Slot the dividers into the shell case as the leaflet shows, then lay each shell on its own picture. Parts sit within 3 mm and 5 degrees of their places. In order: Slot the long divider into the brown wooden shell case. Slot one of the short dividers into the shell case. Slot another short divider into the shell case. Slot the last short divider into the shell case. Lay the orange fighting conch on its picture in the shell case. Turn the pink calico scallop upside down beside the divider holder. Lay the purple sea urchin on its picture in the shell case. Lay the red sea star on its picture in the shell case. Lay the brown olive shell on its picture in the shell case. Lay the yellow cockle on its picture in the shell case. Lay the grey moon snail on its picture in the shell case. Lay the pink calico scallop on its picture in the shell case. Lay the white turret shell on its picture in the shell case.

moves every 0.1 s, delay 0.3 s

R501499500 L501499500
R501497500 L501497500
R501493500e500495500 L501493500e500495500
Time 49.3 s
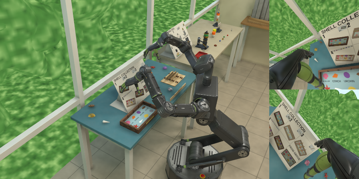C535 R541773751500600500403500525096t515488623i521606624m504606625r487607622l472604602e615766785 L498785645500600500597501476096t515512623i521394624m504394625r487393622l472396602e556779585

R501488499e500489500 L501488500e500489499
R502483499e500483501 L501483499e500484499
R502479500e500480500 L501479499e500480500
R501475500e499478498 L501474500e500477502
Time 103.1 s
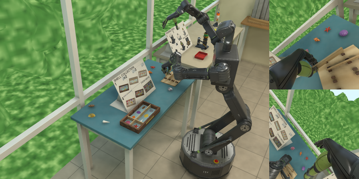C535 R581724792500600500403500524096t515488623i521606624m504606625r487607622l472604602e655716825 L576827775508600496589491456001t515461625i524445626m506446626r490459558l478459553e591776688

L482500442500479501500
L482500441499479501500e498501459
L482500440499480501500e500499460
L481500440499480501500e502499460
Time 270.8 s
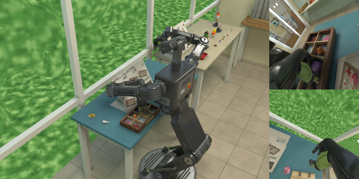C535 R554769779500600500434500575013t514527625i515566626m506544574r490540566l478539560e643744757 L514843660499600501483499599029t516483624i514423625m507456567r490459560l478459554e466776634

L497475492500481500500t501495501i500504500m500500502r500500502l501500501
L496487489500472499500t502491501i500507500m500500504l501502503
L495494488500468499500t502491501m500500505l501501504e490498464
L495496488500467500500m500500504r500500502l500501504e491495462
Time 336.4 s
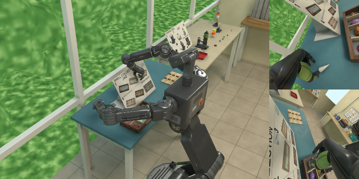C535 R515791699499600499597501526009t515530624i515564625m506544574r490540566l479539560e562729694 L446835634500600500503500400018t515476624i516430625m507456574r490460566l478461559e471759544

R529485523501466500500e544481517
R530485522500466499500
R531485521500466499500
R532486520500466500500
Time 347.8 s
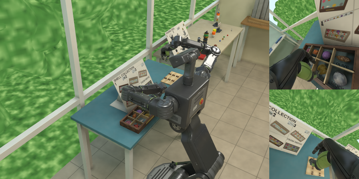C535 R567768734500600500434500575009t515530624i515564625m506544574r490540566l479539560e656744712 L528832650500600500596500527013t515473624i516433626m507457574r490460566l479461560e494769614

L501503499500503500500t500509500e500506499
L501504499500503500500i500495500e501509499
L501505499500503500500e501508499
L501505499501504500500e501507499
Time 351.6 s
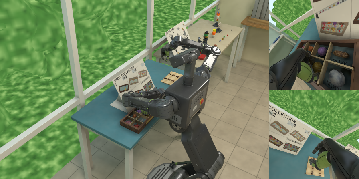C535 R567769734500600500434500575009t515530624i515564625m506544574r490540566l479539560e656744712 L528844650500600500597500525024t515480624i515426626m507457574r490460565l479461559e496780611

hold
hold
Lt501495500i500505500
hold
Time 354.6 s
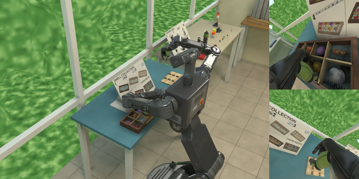C535 R567769734500600500434500575009t515530624i515564625m506544574r490540566l479539560e656744712 L528844650500600500598500517022t515479624i515428625m507456565r490458557l479459552e495782610

L500485499i501498500e499485505
L500474497e497475506
L499467495m500501504r500501504l500501503e496467506
L499477496m500500506e498477504
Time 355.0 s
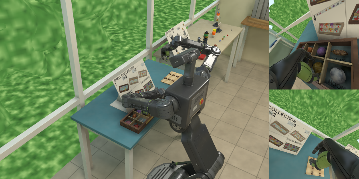C535 R567769734500600500434500575009t515530624i515564625m506544574r490540566l479539560e656744712 L528842650500600500598500518027t515482624i514425625m507456565r490458557l479459552e494780610

L500492498m500501507
Lm500500505r500500502l500500502
Lm499500504r500500502
L500496497500500501500t501506500i500494500l500500502
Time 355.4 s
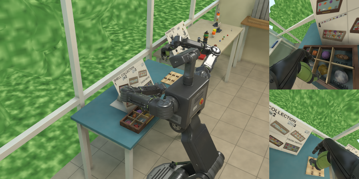C535 R567769734500600500434500575009t515530624i515564625m506544574r490540566l479539560e656744712 L528832649500600501598500517028t515483624i515424625m507456568r490459560l479460554e493769612

L498479489t501508500i500492500r500500502e497479500
L496461481t500507500r500500502l500500502e492459496
L494455476e491446491
L494458474r500500502e494441488
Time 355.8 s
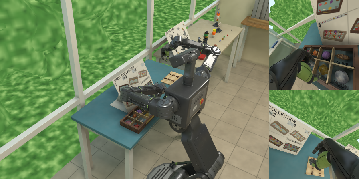C535 R567769734500600500434500575009t515530624i515564625m506544574r490540566l479539560e656744712 L528831649500600500598500517029t515484625i515423625m506456574r490459563l478460556e493769612

L495466478499500500500l500501501e497449487
L496475485l501501501e500462489
L498485490r500501501e502475493
L499491494e502484496
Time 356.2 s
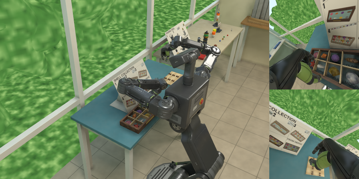C535 R567769734500600500434500575009t515530624i515564625m506544574r490540566l479539560e656744712 L526814640500600501599500517039t515490625i515416625m506456574r490459565l478460558e489747608

Le502492499
L500498498
hold
hold
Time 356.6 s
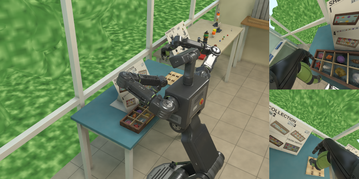C535 R567768734500600500434500575009t515530624i515564625m506544574r490540566l479539560e656744712 L525806636500600501599500517040t515491624i515416625m506456574r490460566l479461559e489735604

L501507503t500495500i499505500e506497506
L503516508500499500500t500490500e512498513
L505528515i500505500
L506538521t500497500i500505500e506539521
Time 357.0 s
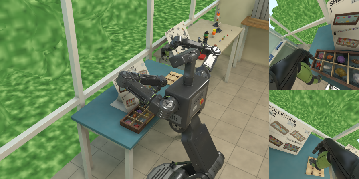C535 R567769734500600500434500575009t515530624i515564625m506544574r490540566l479539560e656744712 L525806636500600500599500517040t515491624i515416625m506456574r490460566l479461559e489734604

L507543524501499500500t500498500i500505500e503559519
L507544522t500498500i500505500m500500499r500500499e504563514
L505537515t500498500i500502500m501500500r499500500e505553507
L503527508t501496499i501505499r500500499e504539502
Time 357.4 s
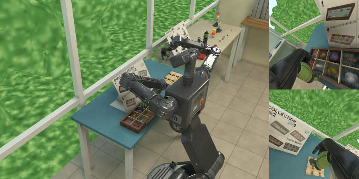C535 R567769734500600500434500575009t515530624i515564625m506544574r490540566l479539560e656744712 L527821644500600500598500518028t515482625i515422625m506456574r490460566l479461559e493741611

L502516503t501500500i500501500m500500501r500499500e502525499
L501508500501499500500t500501500e501517498
L500503499e500506499
Li500499500e500502500
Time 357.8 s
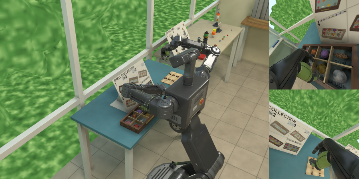C535 R567768734500600500434500575009t515530624i515564625m506544574r490540566l479539560e656744712 L529836650500600500598500519022t515479624i515427625m507456574r490460566l479461559e495764615

hold
hold
hold
L500501498
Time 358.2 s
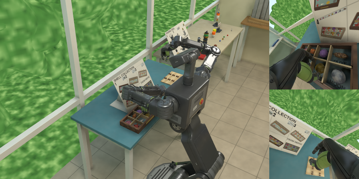C535 R567769734500600500434500575009t515530624i515564625m506544574r490540566l479539560e656744712 L529837650500600501598500520025t515481624i515426625m506457574r490459566l479461559e495768615

L500503498e500509498
L499504499500501500500e499513496
L499504499e500512497
L500504498e501511498
L500504499e502512498
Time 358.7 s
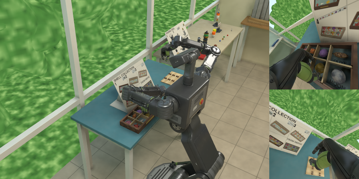C535 R567768734500600500434500575009t515530624i515564625m506544574r490540566l479539560e656744712 L529838650500600501598500520025t515481624i515426625m506457574r490459566l479461559e495770614

L500505499e501511497
L500505499e501511497
L501505499e501509498
L501504498e502510498
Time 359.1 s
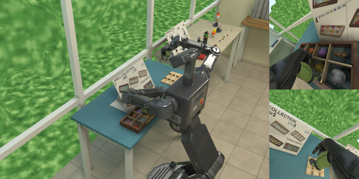C535 R567768734500600500434500575009t515530624i515564625m506544574r490540566l479539560e656744712 L528840650500600500598500519025t515481624i515426625m506457574r490459566l479461559e495775612

L500504498e502509498
L500504499e501507498
L500503499
hold
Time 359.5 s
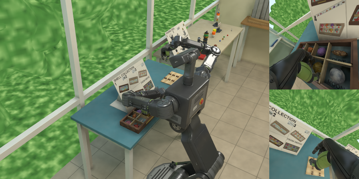C535 R567769734500600500434500575009t515530624i515564625m506544574r490540566l479539560e656744712 L529843650500600500598500519025t515481624i515426625m506457574r490459566l479461559e495779611

hold
Lt500495500i500505500
hold
Lt500495500
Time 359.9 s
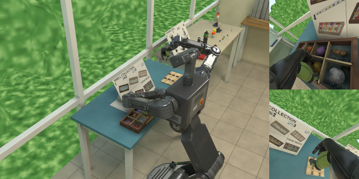C535 R567768734500600500434500575009t515530624i515564625m506544574r490540566l479539560e656744712 L529844650499600500598501519025t515481624i515426625m506457574r490459566l479461559e495781611

Lt500498500i500502500
Lt501494499i501506499m500500498r500500498l500500499
Lt501493498i501507498m500500497r500500497l500500497
Lt501491498i501508498m500500497
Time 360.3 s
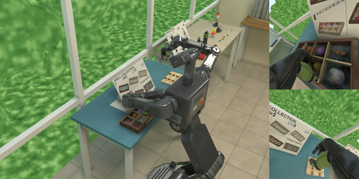C535 R567769734500600500434500575009t515530624i515564625m506544574r490540566l479539560e656744712 L528844650499600500598500519021t515479625i515429626m506457574r490459566l479461559e495781611

Lm500500497r500500497
Lt500492499i500506499m500500497r500500497l501499498
Lm500500497l501499498
Lm500500497r500500497l500499498
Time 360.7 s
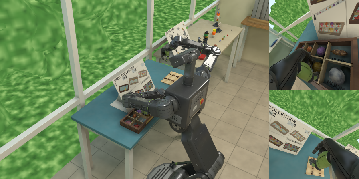C535 R567769734500600500434500575009t515530624i515564625m506544574r490540566l479539560e656744712 L528844650499600500598500519019t515477624i516431625m506457572r490459563l479461557e495781611

hold
Lm500500497r499499498l500500498
hold
L500499498500502500500
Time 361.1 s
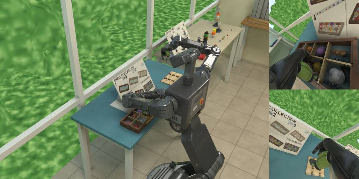C535 R567769734500600500434500575009t515530624i515564625m506544574r490540566l479539560e656744712 L528844650499600500598500519019t515477624i515431625m506456568r490459560l479459554e495781611

L500499498500505500500m500499499r500499499l500499499e499502498
L500499499500506500500
L500500499501505500500
hold
L500500499500501500500
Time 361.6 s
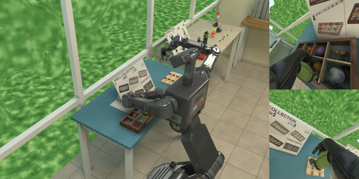C535 R567769734500600500434500575009t515530624i515564625m506544574r490540566l479539560e656744712 L528844650499600500599501515018t515477624i515431625m506456565r490459558l478459553e495781610

hold
hold
L500500498t500496500i500503500
Lt501500500i501500500
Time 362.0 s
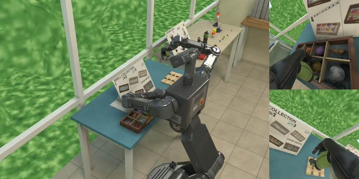C535 R567768734500600500434500575009t515530624i515564625m506544574r490540566l479539560e656744712 L528844650499600501599501511018t515476624i515431625m506456565r490458558l478458552e494781610

L500501498t500502500i500498500
Lt500502500i500497500
L500502498
hold
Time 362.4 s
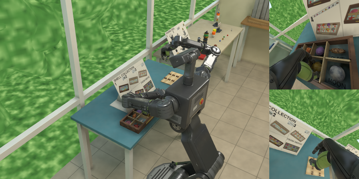C535 R567769734500600500434500575009t515530624i515564625m506544574r490540566l479539560e656744712 L528844650499600501599501510019t515477625i515431625m506456565r490458558l478458552e494781610

hold
Li500498500
Lt499501499
hold
Li500497500
hold
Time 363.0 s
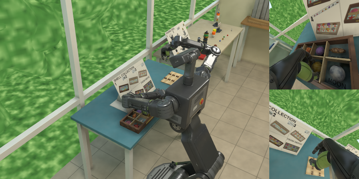C535 R567768734500600500434500575009t515530624i515564625m506544574r490540566l479539560e656744712 L528844650499600501599501510021t516479625i515430625m506456565r490458558l478458552e494781610

Lt499498500i500499501m500501509r500502508l501502507
Lt500494499i501504500m500501507r500501506l501502505
Lm500500502r500500502l500501502
L500501499500500499500t500494499m500500497r500500497l500500498
Lr500500497
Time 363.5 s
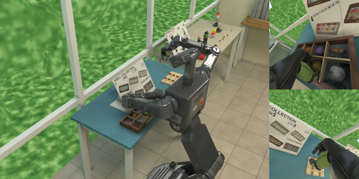C535 R567769734500600500434500575009t515530624i515564625m506544574r490540566l479539560e656743712 L528844650499600501599501511020t516478624i515430624m506456566r490459559l479459553e495781610

Lm500500497r500500497l501499498
hold
hold
Lt500497500i500502500l500500499
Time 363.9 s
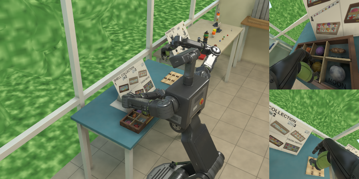C535 R567768734500600500434500575009t515530624i515564625m506544574r490540566l479539560e656743712 L528844650499600501599501511019t516477624i516430625m506457568r490459560l479460555e494781609

L500500499t500499500i500501500m500500501r500500501l500501501
L500498499t500501500i500499500
L500497498500499499500i500499500
L500497498500496500500
L500498499500494500500e503498504
L500499499500492500500
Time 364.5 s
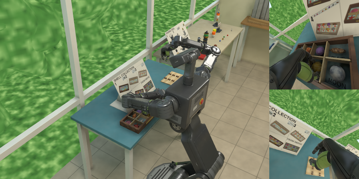C535 R567769734500600500434500575009t515530624i515564625m506544574r490540566l479539560e656744712 L528844650500600501599500511020t515478624i515430625m506456567r490459560l479460555e494781609

L500499499500492500500t500501500i500498500m500500504r500500502l500500502e503497505
L500501499m500500505
L500502499m500500505r500500503
L500502498i500499500m500500503l500500502
